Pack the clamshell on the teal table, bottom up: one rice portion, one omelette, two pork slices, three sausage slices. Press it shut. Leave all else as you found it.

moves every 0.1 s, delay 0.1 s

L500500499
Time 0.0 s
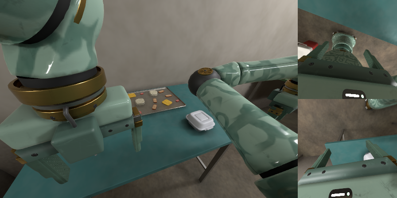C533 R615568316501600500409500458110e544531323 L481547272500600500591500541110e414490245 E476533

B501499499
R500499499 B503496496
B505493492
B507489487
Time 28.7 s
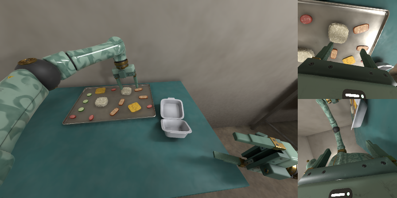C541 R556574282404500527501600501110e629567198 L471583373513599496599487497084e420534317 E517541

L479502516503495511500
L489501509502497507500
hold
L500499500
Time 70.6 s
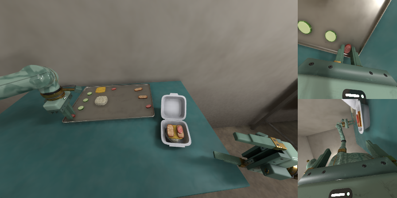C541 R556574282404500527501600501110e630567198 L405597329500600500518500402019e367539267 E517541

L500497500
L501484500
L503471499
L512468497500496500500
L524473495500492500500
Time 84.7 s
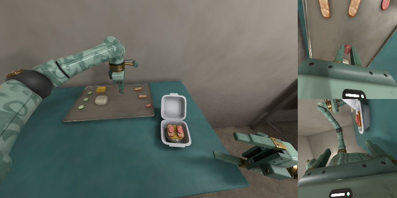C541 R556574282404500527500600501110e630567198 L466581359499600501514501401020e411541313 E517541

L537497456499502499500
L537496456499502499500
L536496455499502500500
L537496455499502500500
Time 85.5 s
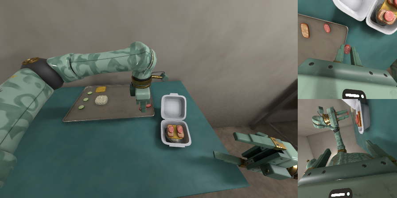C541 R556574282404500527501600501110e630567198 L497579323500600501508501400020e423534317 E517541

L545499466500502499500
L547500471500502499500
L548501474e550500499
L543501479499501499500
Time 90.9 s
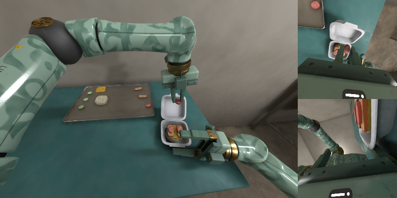C541 R523579285400500509500600500110e618585221 L530566322516599499599484502020e448512314 E517541

R499499477 L498510484499482504500
R499499480 L497510483498482504500
R499499488 L497509483498482504500
R500499495 L498509483499482504500
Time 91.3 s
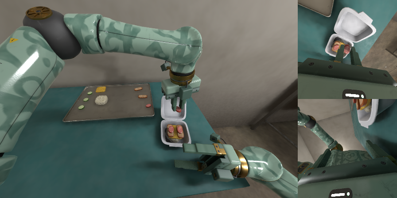C541 R522578276400500509500600500110e621584214 L529570316511599501596489527020e451508313 E517541

L498510484499482504500
L498510484498482504500
L498510486498482504500
L498511488499484504500
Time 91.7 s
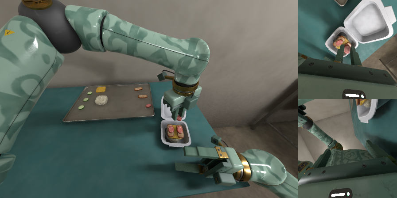C541 R522578275400500509500600500110e621583213 L528575309504600501585496552020e455504310 E517541

L498513491499489503500
L499516492499495501500e505508503
L499519495500498500500
L500519497
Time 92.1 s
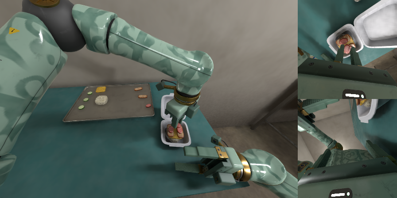C541 R522578275400500509500600500110e621583213 L527581305500600500575500566020e458504310 E517541

L500512498
L500504499500500500513
hold
hold
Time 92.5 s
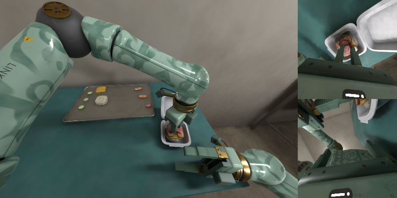C541 R522579275400500509500600500110e621583213 L527586305500600500575500566026e459507311 E517541

hold
hold
hold
L500497500
L500486501
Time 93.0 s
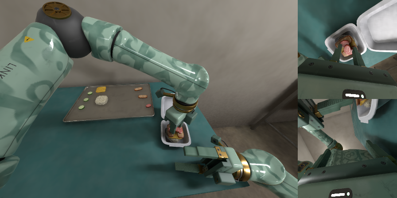C541 R522579275400500509500600500110e621583213 L527586305500600500575500566033e459507311 E517541

L500474503500501500500
L500474506500506499500
L501481509501511497500
L501487511501515496500
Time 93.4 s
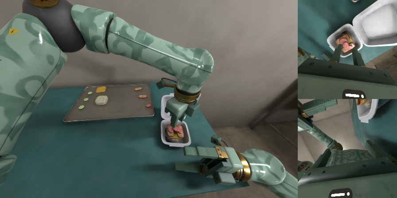C541 R522578275400500509500600500110e621583213 L527578307501600500579499562033e457504310 E517541

L501489513501516496500
L501490514502516497500
L502490514502516497500
L502490514502517496500
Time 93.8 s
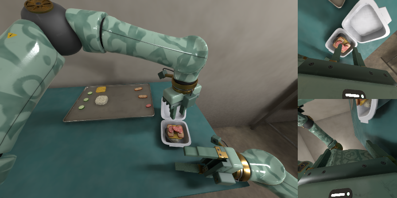C541 R522579275400500509500600500110e621583213 L528573312507600501591493542033e453506311 E517541

L502490514501517496500
L501490514501516497500
R500500501 L502490514501516496500
R500500511 L502490513502516496500
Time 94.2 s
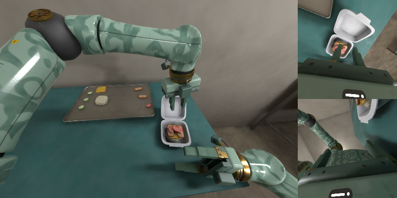C541 R522579275400500509500600500110e621583213 L529569318512599501598488519033e450509313 E517541

R500500521 L501490513502516496500
R500500526 L501491512501513497500
R500500525 L501494509501510498500
R500499521 L501496504501506499500
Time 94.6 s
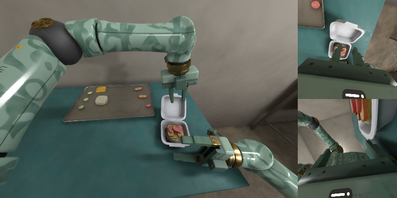C541 R523579284400500509500600500110e619585219 L530565324518598499598482497033e448513315 E517541

R501499515
R501500508
hold
hold
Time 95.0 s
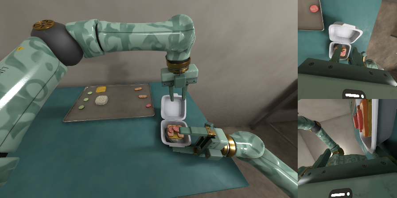C541 R523579290400500509500600500110e617586224 L530564324518598499598482494033e448513315 E517541

R499499499
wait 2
L501498517499500498487
L502497535499500497500
L502497547500500496500
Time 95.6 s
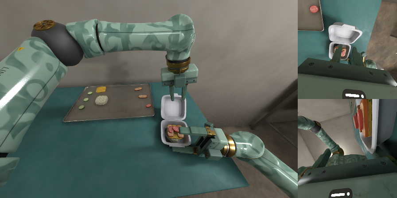C541 R523579290400500509500600500110e616586224 L530564327519598499598481494020e448514316 E517541

L503499548500500496500
L502512539500500496500
L502527524
L500536508
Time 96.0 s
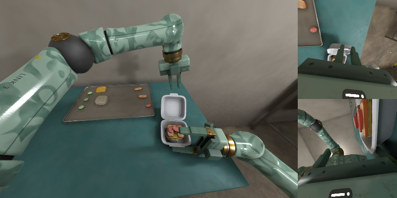C541 R523579289400500509500600500110e617586224 L531565345525597497597475494020e452521317 E517541

L499533494
L498516481
L498497473501500501500
L498484470501500502500
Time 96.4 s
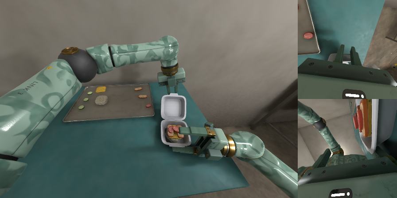C541 R523579289400500509500600500110e617586224 L531577344525597498597475494020e450527318 E517541

L498481470500500503500
L497483471500500505500
L497486471500500506500
L497490471500500506500
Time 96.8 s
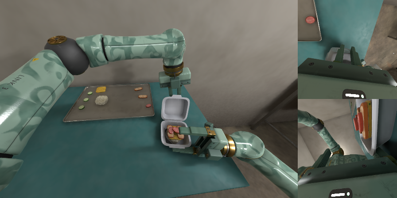C541 R523579289400500509500600500110e617586224 L530571332521598499598479494020e448520317 E517541

L497493471500500506500
L498498472500500506500
L498502472500500506500
L497506473500500506500
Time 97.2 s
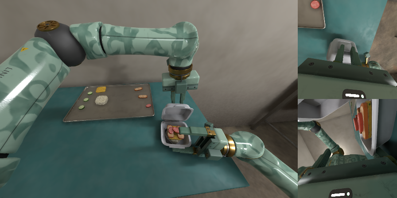C541 R523579289400500509500600500110e617586224 L529568320512599500599488494020e450513315 E517541

L497509474500501505500
L498512476500501505500
R501499498 L498515476500500504500
R504499490 L498517477500500503500
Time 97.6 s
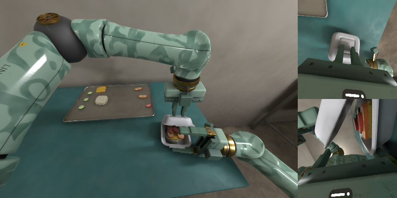C541 R523579289400500509500600500110e617586224 L528572309504600500600496493020e454511313 E517541

R508498483 L498519478500500503500
R520497483 L499518481
R534495488 L499517486
R543494492 L499516493
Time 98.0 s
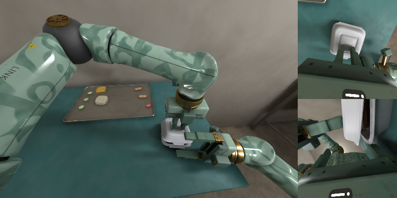C541 R527578284400500509500600500110e620584218 L528580301500600500600500493020e457512313 E517541

R545494493 L499515497
R540495495 L500511499
R532496497 L499510499
R518497499 L499505499
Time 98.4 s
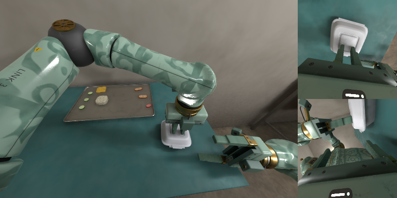C541 R545576281400500509500600500110e626576209 L528583299500600501600500494020e458513314 E517541

L499498499
L499492499
R500499500 L500487500
L500490500
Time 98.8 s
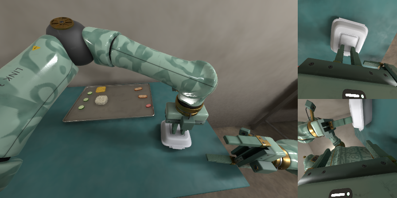C541 R549575281400500509500600500110e627574207 L527582298500600500600500493020e458512313 E517541

L500496500
hold
hold
hold
L487488497500500500540
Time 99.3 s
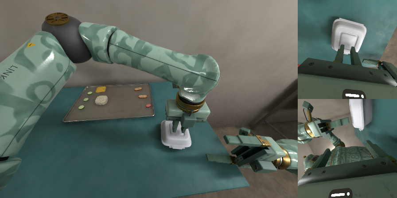C541 R550575281400500509500600500110e627574207 L527579299500600500600500494020e457511313 E517541

L474476494500500500540
L465468492500500500540
L463467491500500500527
L467471492
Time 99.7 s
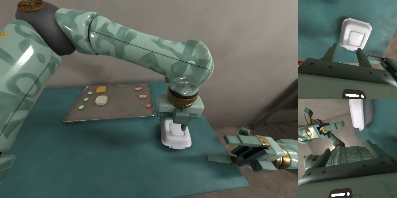C541 R550575281400500509500600500110e627574207 L519571297500600500600500493062e449505311 E517541

L474477494
L485486496
hold
hold
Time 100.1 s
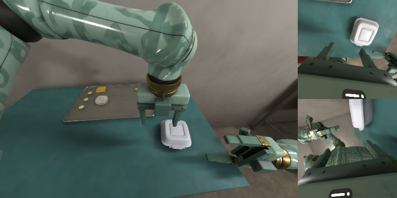C541 R550575281400500509500600500110e627574207 L508562294501600501600499493080e437499308 E517541

hold
hold
hold
hold
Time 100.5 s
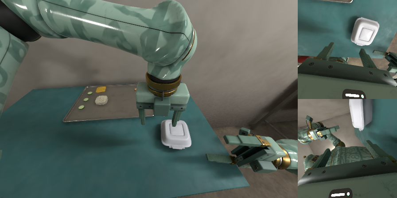C541 R550575281400500509500600500110e627574207 L508562294500600500600500493080e437498308 E517541

hold
hold
hold
hold
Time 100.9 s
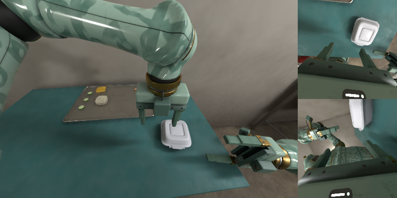C541 R550575281400500509500600500110e627574207 L508562294500600500600500493080e437498308 E517541

hold
hold
hold
hold
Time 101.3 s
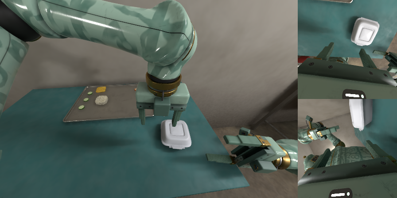C541 R550575281400500509500600500110e627574207 L508562294500600500600500493080e437498308 E517541

done
